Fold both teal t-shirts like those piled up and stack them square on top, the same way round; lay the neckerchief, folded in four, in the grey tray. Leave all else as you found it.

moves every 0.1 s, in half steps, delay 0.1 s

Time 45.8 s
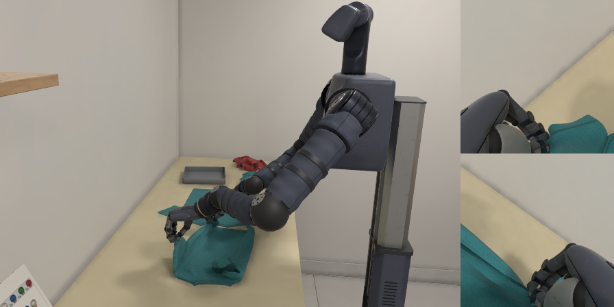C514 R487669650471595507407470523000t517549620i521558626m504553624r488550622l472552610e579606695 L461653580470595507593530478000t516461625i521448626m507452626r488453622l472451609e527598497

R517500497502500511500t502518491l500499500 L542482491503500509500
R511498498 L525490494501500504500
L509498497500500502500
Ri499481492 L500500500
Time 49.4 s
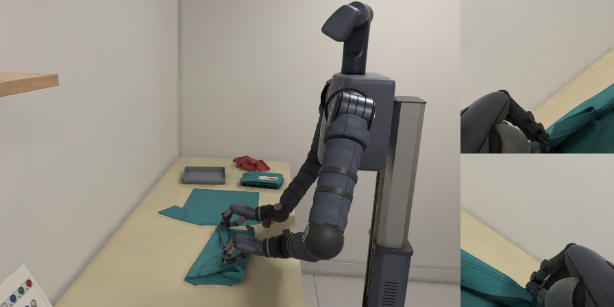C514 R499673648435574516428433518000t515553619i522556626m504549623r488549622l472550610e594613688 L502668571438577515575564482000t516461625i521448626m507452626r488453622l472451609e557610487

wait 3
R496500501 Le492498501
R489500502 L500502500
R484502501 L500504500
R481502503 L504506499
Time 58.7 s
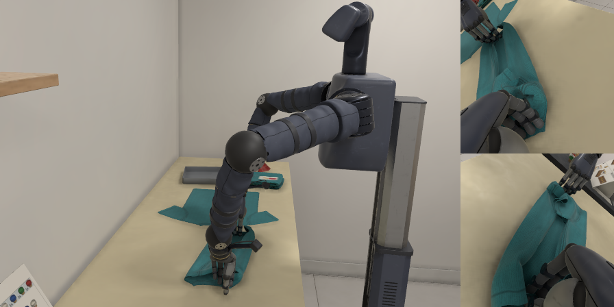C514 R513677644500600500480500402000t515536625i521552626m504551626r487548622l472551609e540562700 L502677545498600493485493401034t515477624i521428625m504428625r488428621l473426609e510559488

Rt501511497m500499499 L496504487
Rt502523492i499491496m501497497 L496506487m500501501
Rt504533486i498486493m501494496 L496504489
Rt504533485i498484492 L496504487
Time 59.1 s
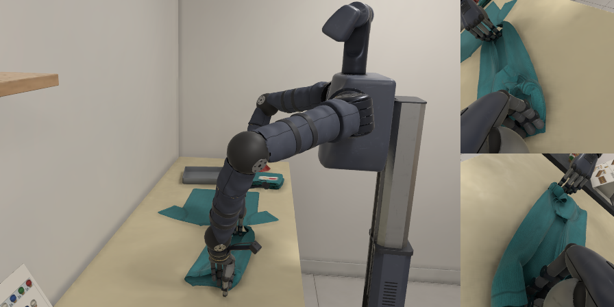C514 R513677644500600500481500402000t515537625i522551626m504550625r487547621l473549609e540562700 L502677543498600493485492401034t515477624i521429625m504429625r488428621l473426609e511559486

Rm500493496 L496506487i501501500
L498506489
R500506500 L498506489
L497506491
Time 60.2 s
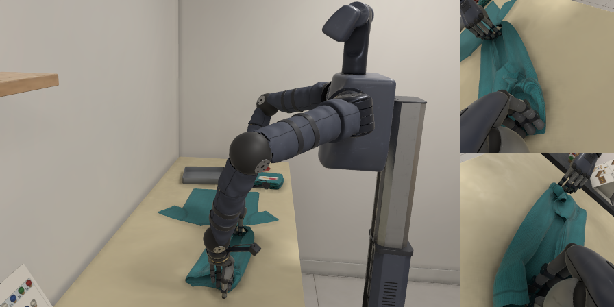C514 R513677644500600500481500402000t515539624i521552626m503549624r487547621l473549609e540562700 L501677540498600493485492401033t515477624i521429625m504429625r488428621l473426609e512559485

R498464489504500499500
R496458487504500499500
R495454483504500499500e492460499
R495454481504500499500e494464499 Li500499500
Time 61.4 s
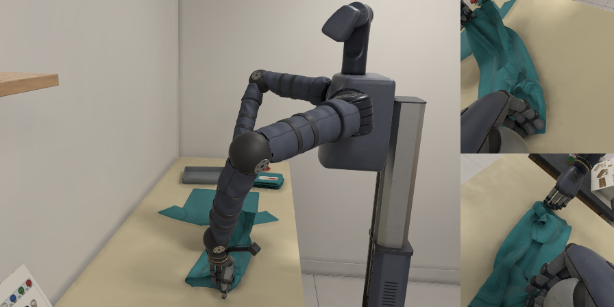C514 R510650628503599513481513403000t515539624i521552626m503549624r487547621l473549609e530536691 L501677540499600492485492401033t515477624i521429625m504430625r488428621l473426609e512559485

R486472441509502495500e467468433
R484476438509502495500e465456413
R483480436511502498500e467460401
R483482434511502498500e475464402 Li501498500
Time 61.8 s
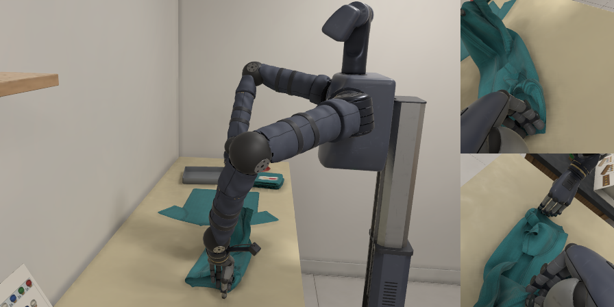C514 R507643616505598520480521404000t515539624i521552626m503549624r487547621l473549609e522528675 L501677540499600492485492401033t515477624i521430626m504430625r488428621l473426609e512559485

R483486434509502497500e480474403
R485492436508502499500e486482406
R488498441508502499500e491490415
R490504443508500499500e494498430
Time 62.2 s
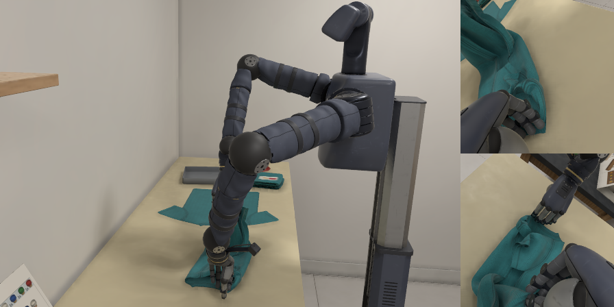C514 R503640602507596527479528406000t515539624i521552626m503549624r487547621l473549609e518522655 L501677540498600493485492401033t515477624i521429625m504429625r488428621l473426609e512559485

R489508445506500499500e494510440 Lm499499500
R489512449506500499500e494520450
R490514454506500499500 Li500498500
R491516458 Lm500499500
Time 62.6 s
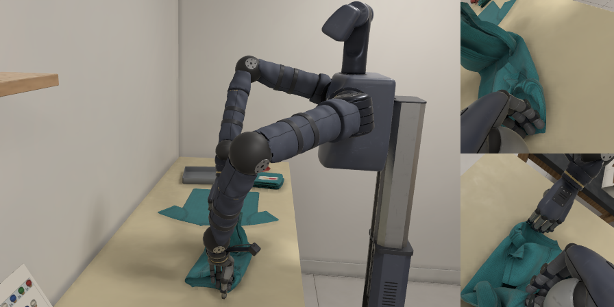C514 R501642591508594533479534408000t515539624i521552626m503549624r487547621l473549609e516524641 L501677540498600493485492401033t515477624i521429625m504429625r488428621l473426609e512559485

R492516464504500501500
R491516470504500501500
R495510481 Li500499501
hold
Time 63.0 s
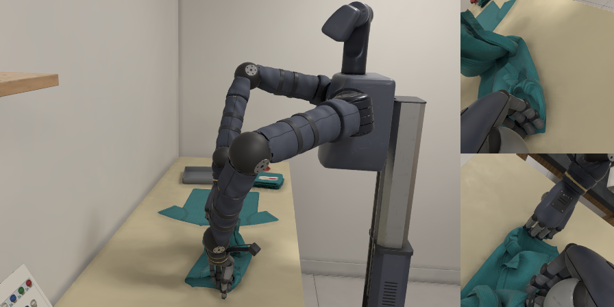C514 R499645583508593536479537409000t515539624i521552626m503549624r487547621l473549609e516529634 L501677540498600492485492401033t515477624i521429625m504429625r488428621l473426609e512559485

R498500500500500500500 Li499499501m501499501
hold
R500500500
hold
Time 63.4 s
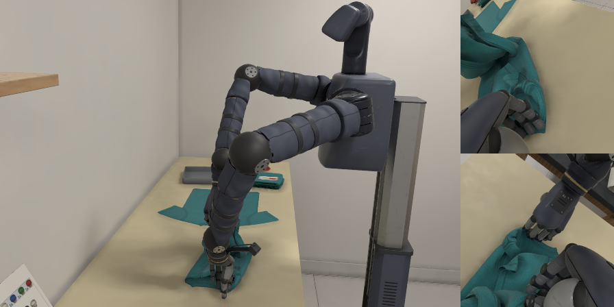C514 R499646582508593536479537409000t515539624i521552626m503549624r487547621l473549609e516530633 L501677540499600492485492401033t515477624i521430626m504429625r488428621l473426609e512559485

hold
Li500498500
hold
Li501498500
Lm499500500
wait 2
L500500498i500498501
L500494498
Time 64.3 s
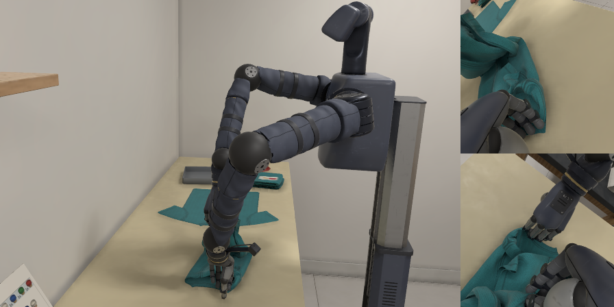C514 R499646582508593536479537409000t515539624i521552626m503549624r487547621l473549609e516530633 L501677540498600492485492401033t515477624i521429625m504429625r488428621l473426609e512559485

L500490498
R500500498 L500486498i500501500e503490492
R499504494498500500500 L498482498i500502499e506488489
R498508489494500501500 L499482496e506488489
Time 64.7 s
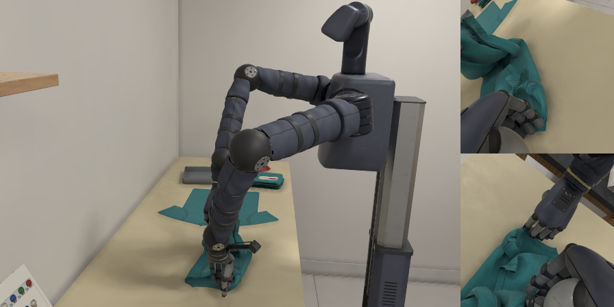C514 R499646581508593536479537409000t515539624i521552626m503549624r487547621l473549609e516530633 L501675540498600492485492401034t515477624i521428626m503429625r488428621l473426609e513557484

R497512485489500502500 L499482494e506488489
R497516481487498504500 L499480492e509486485
R496520479485498503500e496528513 L496480487502498498500
R496522477485498503500e495536517 L495482481504496499500
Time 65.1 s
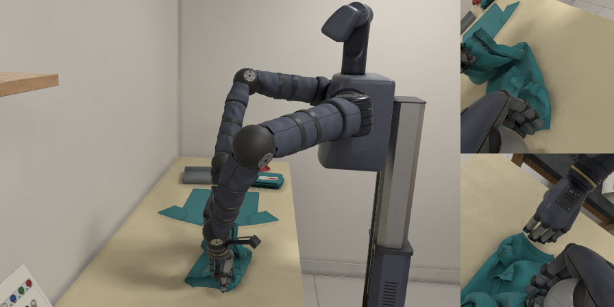C514 R498649578506596528479529407000t515539624i521552626m503549624r487547621l473549609e515533634 L501670538498600492485492401033t515477624i521429625m503429625r488428621l473426609e514554481

R496524477483500503500e495540515 L492480474504496501500e531498465
R496528477483500503500e498544514 L491480470504496501500e535502463
R494530477483498503500e497552516 L488482465504496499500e539506462
R496534475485498503500e501560518 L487484461504496499500e541506463
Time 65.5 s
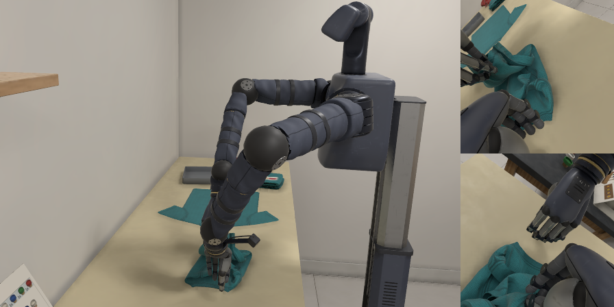C514 R497655572504599517479517404000t515539624i521552626m503549624r487547621l473549609e514542637 L499666532499600495489495401033t515477624i521429625m503429625r488428621l473426609e520554474

R494536479487498504500e503566519 L487484459504496499500e540508466
R494536479487498504500e506568521 L485484457504496499500e537506472
R495538481487500504500e510572522 L485486459502496500500e532508477
R497536483487500502500e516574523 L487488461502496500500e528508479
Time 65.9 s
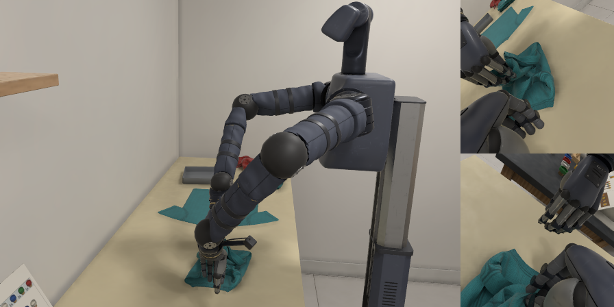C514 R495663567502600507481507402000t515540624i521552626m503549624r487547621l473549609e515556642 L496663523500600499491499400033t515477624i521429625m503429625r488428621l473426609e529555467

R497530485489500502500e519568522 L488490463
R498526489491500503500e518558515 L489492470502498500500
R499516494e512536510 L493496484
R498506498e504514501
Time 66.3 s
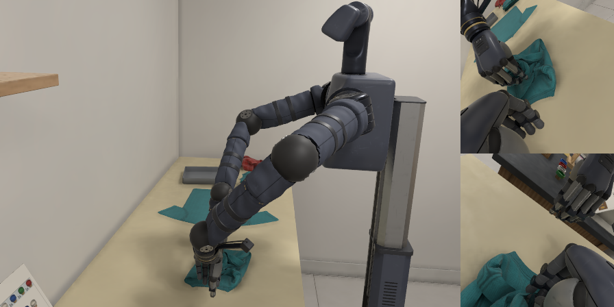C514 R495669563500600500480500402000t515540624i521552626m503549624r487547621l473549609e518571646 L493661516499600500493500400033t515477624i521429625m503429625r488428621l473426609e534556463

L500500500
hold
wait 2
R500498498
R501498496t503521490i499489495m501499498r500505501l498505501e504508503
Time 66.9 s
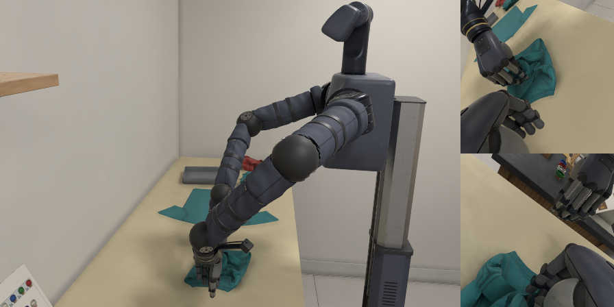C514 R495669563500600500480500402000t515540624i521552626m503549624r487547621l473549609e519573646 L493661516499600500493500400033t515477624i521429625m503429625r488428621l473426609e534556463

R501498496t501502497i500507500m501510500r499514501l498515501e505514507
R500498498t500486500i500515500m501516501r500523502l499521500e505512507
R500498498t500482501i500516499m500513500r500516500l501516500e503510505
R500498498t500483502i500512499m500513501r501510499e504510503
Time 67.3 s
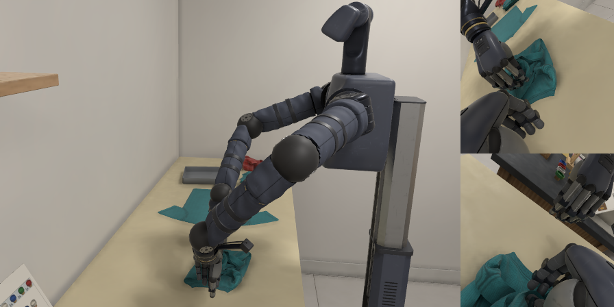C514 R495669562500600500480500402013t515534623i521562626m504562625r487565623l471566610e520574647 L493661516499600500493500400033t515477624i521429625m503429625r488428621l473426609e534556463

R499498496t500493501i500505500m500507501l501504499e506510503
R499494496m500504501e504508503
R501480496e500502510 L500500500
R501462496l500501500e499494518
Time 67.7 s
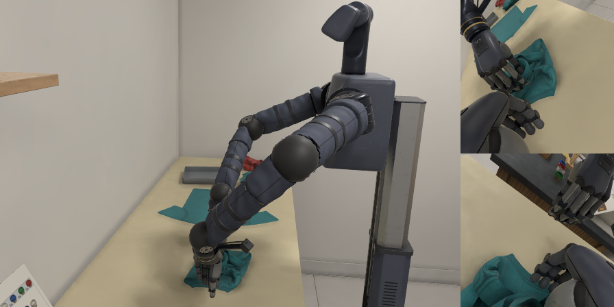C514 R494668562500600500480500402032t515523625i521570626m504570626r488571622l472572609e521576648 L493661516499600500493500400033t515477624i521429625m503429625r488428621l473426609e534556463

R499450496e499490520
R500448498e499492520
R502452502e501496527
R504458511498500500500e506502536
